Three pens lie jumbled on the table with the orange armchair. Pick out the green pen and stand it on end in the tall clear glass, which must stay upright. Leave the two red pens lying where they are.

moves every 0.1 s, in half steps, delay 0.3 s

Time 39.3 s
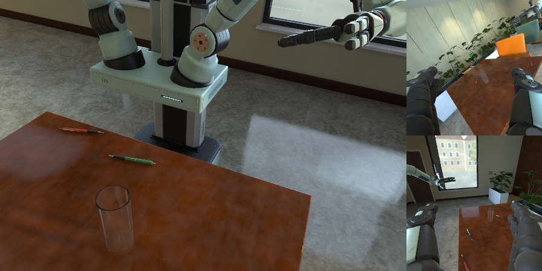C536 R386549451584509446446509417152t500408677i515590678m485590678e363510563 L565556421415507447453538580152t500592677i515409678m485409678e561517511

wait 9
L498500500
L484504496505500495500t500496500i500504500m500504500
L467510492510502487500t500493500i500508500m500508500
L447516487515504480500t500490500i500510500m500510500
L433524488517504476500t500489500i500510500m500510500
L421530488518504472500t500491500i500510500m500510500
L410534491520504468500t500492500i500511500m500511500
L404538494520506468500t500494500i500511500m500511500
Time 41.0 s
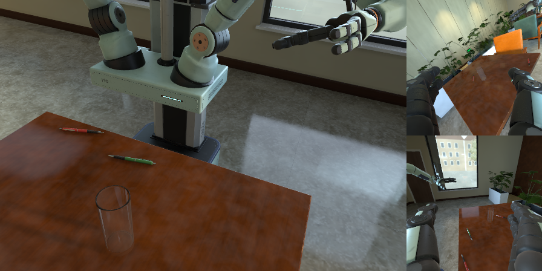C536 R386549451584509446445509417152t500408677i515590678m485590678e363510563 L558558419415517449457537583145t500585677i515417678m485417678e558515512

L402542496518506468500t500494500i500511500m500511500
L403544500518506470500t500494500i500511500m500511500
L403544504516508470500t500493500i500511500m500511500
L404546508514508471500t500492500i500511500m500511500
L404550508511508473500t500492500i500511500m500511500
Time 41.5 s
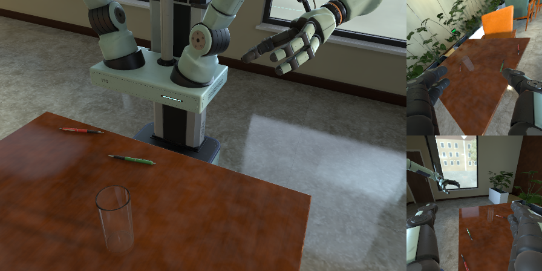C536 R386549451584509446445509417152t500408677i515590678m485590678e363510563 L535568417421546458471532590116t500572677i515433678m485433678e546508518

L406550510511508475500t500491499i500512498m500512498
L406552512509508475500t500491499i500512493m500512493
L407554515507506477500t500491499i500512488m500512488
L409556517505506478500t500491500i500511485m500511485
L411558519505508478500t500491498i500510488m500510488
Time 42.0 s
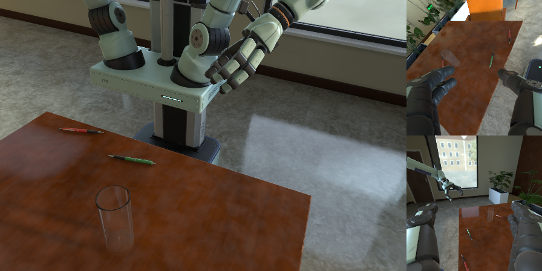C536 R386549451584509446445509417152t500408677i515590678m485590678e363510563 L510582419433568471485526595089t500561677i515450678m485450678e540505522

L411560519505508478500t500490492i500510493m500510493
L411560519503508478500t500489487i500510497m500510497
L415564519501506480500t500489484i500506499m500506499
L421564516498506482500t500489489i500505500m500505500
L426564515496506481500t500491494i500504500m500504500
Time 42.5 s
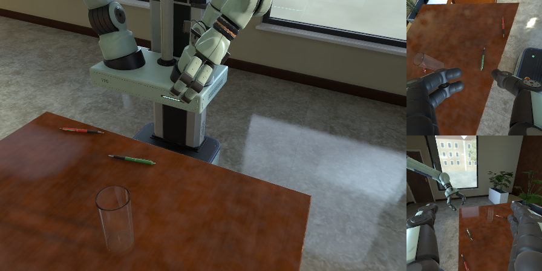C536 R386549451584509446445509417152t500408677i515590678m485590678e363510563 L487597424446582479496523597056t500547674i515468661m485468661e540506519

L430562513494506483500t500492499e504522438
L436560512494504485500t500494500e496522437
L442558509494504487500t500495501e484520437
L447560507492504487500t500498500e469518440
L451558504490502487500e461516445
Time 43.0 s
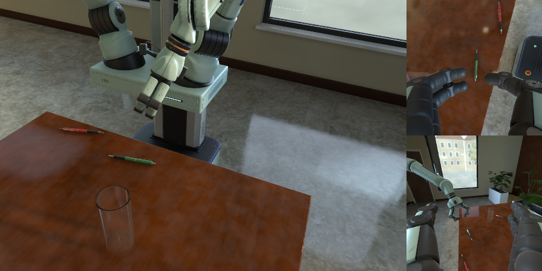C536 R386549451584509446445509417152t500408677i515590678m485590678e363510563 L467614428460589480506524597031t500531658i515476660m485476660e541510504

L462550501489502489500
L472540496491502491500t500496499i500503499m500503499
L486522496t500499500i500501500m500501500
Lt500498500i500501500m500501500
Li500499501m500499501
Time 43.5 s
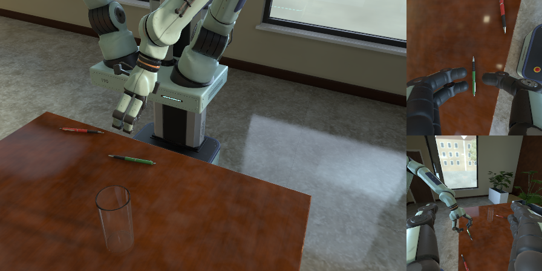C536 R386549451584509446445509417152t500408677i515590678m485590678e363510563 L453630429470592474513531594026t500526658i515477660m485477660e532515488

hold
L500500500i500499500m500499500
L497504496502500496500
L491512491509500489500
L484522484516500484500
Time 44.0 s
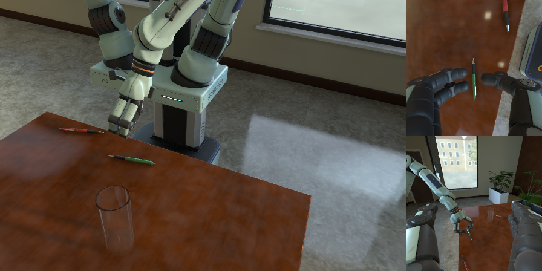C536 R386549451584509446446509417152t500408677i515590678m485590678e363510563 L452632429471592473514532594023t500524658i515478660m485478660e531516487

L480530481519500480500
L480536481521500476500
L480538481521502474500
L484540486521502476500
L487538490519500480500
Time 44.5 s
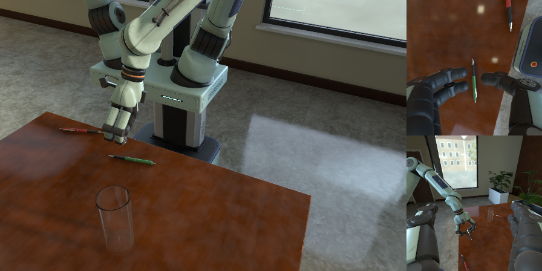C536 R386549451584509446445509417152t500408677i515590678m485590678e363510563 L449637426483597484517519597024t500524658i515478660m485478660e523523474

L493534493512500485500
L497532496505500493500
L498528498
L500520500
L500512500
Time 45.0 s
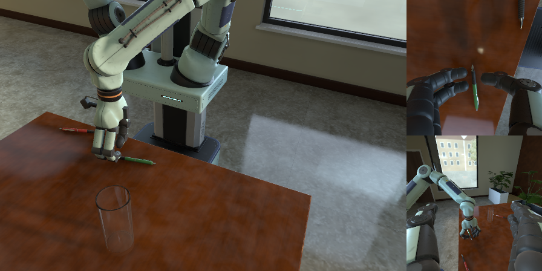C536 R386549451584509446445509417152t500408677i515590678m485590678e363510563 L446647423500600500520500598024t500524658i515477660m485477660e511533462

hold
L500502500
hold
hold
Lt500498500i500502500m500502500
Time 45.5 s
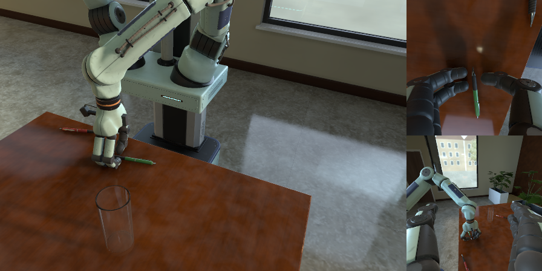C536 R386549451584509446446509417152t500408677i515590678m485590678e363510563 L446651423500600500520500598024t500524658i515477660m485477660e511535461

Lt500495500i500505500m500505500
hold
Lt500496500i500505500m500505500
Lt500497500i500505500m500505500
Lt500497500i500505500m500505500
Lt500497500i500505500m500505500
Lt500496500i500505500m500505500
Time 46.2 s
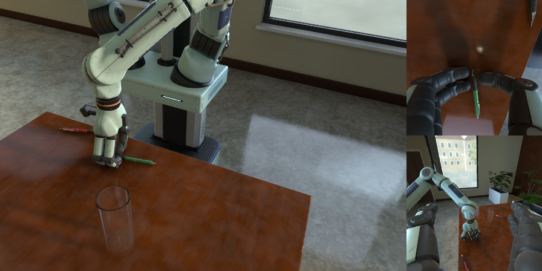C536 R386549451584509446446509417152t500408677i515590678m485590678e363510563 L446651423500600500520500598015t500520658i515482660m485482660e511535461

Lt500496500i500505500m500505500
Lt500496500i500505500m500505500
Lt500500499i500500499m500500499
L500502500t500499499i500501499m500501499
Lt500499498
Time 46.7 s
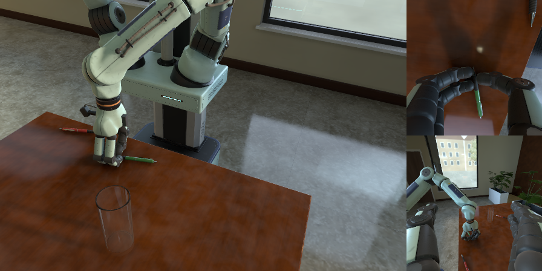C536 R386549451584509446446509417152t500408677i515590678m485590678e363510563 L445651423500600500520500598003t500515659i515489660m485489660e511535461

L500494500t500497498i500502499m500502499
L502488500t500498499
L500482500
L500480500
L500474500i500501500
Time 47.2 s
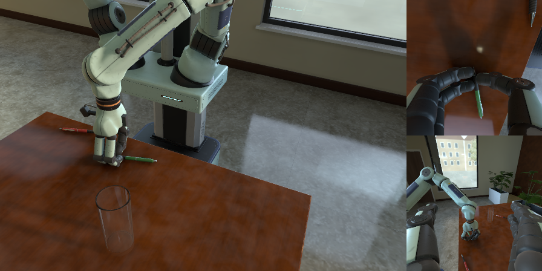C536 R386549451584509446446509417152t500408677i515590678m485590678e363510563 L446651423500600500520500598002t500514658i515490659m485490660e511534461

L500470500
L500464500
L500462500
L500474500
hold
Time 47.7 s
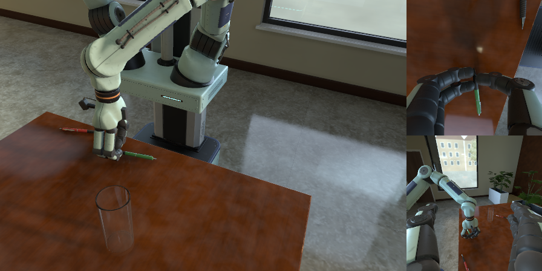C536 R386549451584509446446509417152t500408677i515590678m485590678e363510563 L446645423500600500519500598001t500514658i515491660m485490660e512532464

hold
hold
hold
L501484494499498508500
L502468488496494516500
L506450481493490521500e554482523
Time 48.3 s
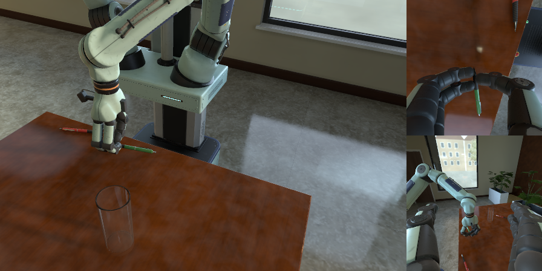C536 R386549451584509446446509417152t500408677i515590678m485590678e363510563 L446640423500600500520500598001t500514658i515491660m485490660e512530466

L507438473495486528500e563480530
L511428463494484533500e564478536
L512422455492484535500e561480540
L512420449490484535500e558484538
L513420445490484535500e554488533
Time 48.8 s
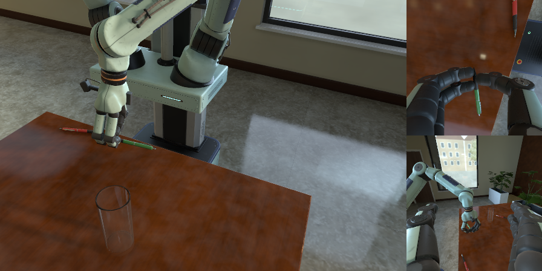C536 R386549451584509446446509417152t500408677i515590678m485590678e363510563 L446631419486599496513506599001t500514658i515491660m485490660e522526470

L514420439490484535500
L516424438490482535500
L516428434488482535500
L517430432488482535500
L515436429488482535500
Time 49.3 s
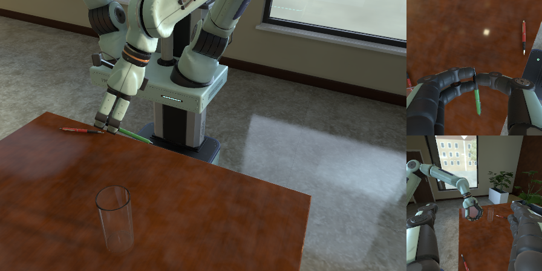C536 R386549451584509446446509417152t500408677i515590678m485590678e363510563 L448610405458589483494516599001t500514658i515491660m485490660e536522479

L515440427488482535500
L517448426486484534500
L517452426486484534500
L515460425486482534500
L515468425486482534500e546552472
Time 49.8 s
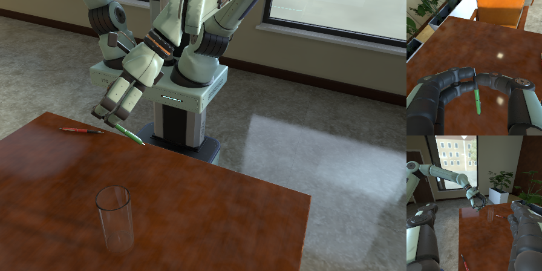C536 R386549451584509446446509417152t500408677i515590678m485590678e363510563 L452590385436568465471521593001t500514658i515491660m485490660e547525481

L515476425486482534500e551566464
L515484427484482532500
L512492433484484530500
L509498443486486529500
L510504455489488523500
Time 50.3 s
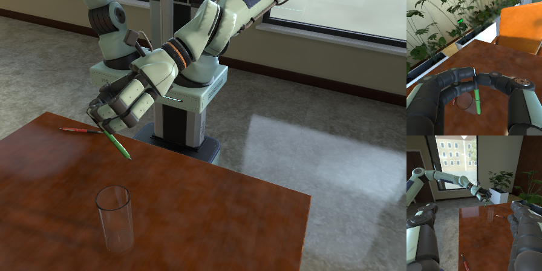C536 R386549451584509446446509417152t500408677i515590678m485590678e363510563 L456581367427545449453521586001t500514658i515491660m485490660e556535475

L508506467492492517500
L502502484495496509500
hold
hold
hold
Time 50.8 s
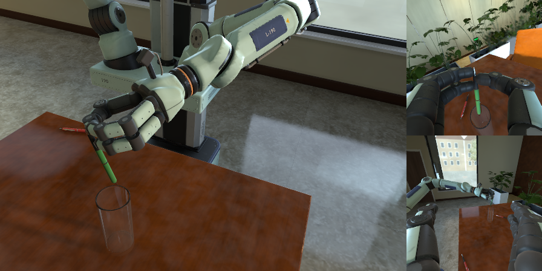C536 R386549451584509446446509417152t500408677i515590678m485590678e363510563 L459580352426522436439517577001t500514658i515491660m485490660e565554466

hold
hold
L498500500
hold
L498500500
hold
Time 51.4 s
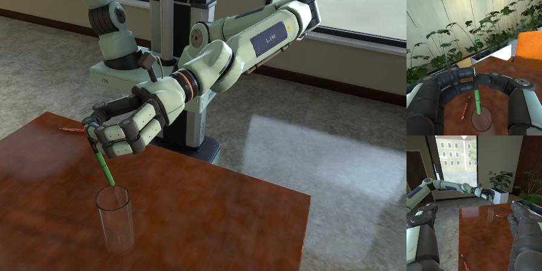C536 R386549451584509446446509417152t500408677i515590678m485590678e363510563 L459580352426521436438517577001t500514658i515491660m485490660e565555466

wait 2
L500516502
L500534500
L500552500
L500562500
L502570500
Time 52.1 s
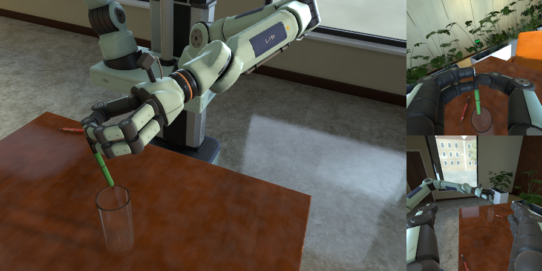C536 R386549451584509446446509417152t500408677i515590678m485590678e363510563 L459581352426521436438517577001t500514658i515491660m485490660e565555466

L504570499
L504564501
L502554502
L502544500
L502534500
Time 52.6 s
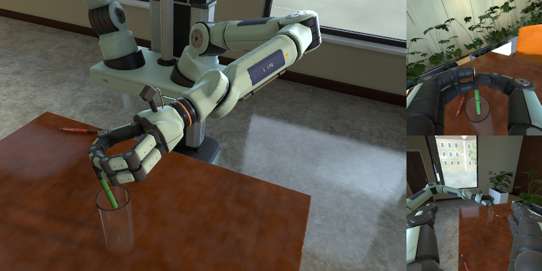C536 R386549451584509446446509417152t500408677i515590678m485590678e363510563 L459597352426521436438517577001t500514658i515491660m485490660e568567462

L502524500
L500516500
L500508500
hold
hold
